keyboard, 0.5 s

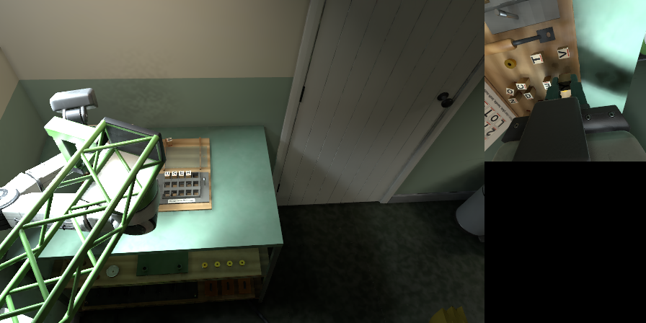R -404 1161 724, 0 100 0, 7 0 -100, 23. Base. Camera 1266, 4 79 61, 100 -6 0

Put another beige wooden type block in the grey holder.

> d102 r18 w54 x23
